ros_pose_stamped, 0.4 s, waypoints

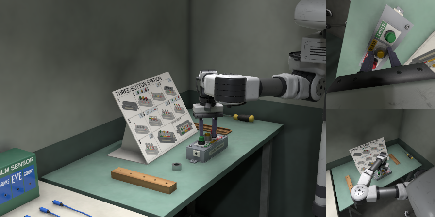R 595 55 80, 0 0 -100, 74 67 0, 39. Camera -208 1552 675, 54 -80 -28, -83 -56 -1
pose: {position: {x: 0.5954, y: 0.0546, z: 0.0797}, orientation: {x: -0.408, y: -0.913, z: -0.001, w: 0.002}}
gripper: {position: 0.0394}

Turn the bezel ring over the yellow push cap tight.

pose: {position: {x: 0.5952, y: 0.0546, z: 0.0803}, orientation: {x: -0.342, y: -0.940, z: -0.001, w: 0.002}}
gripper: {position: 0.0484}
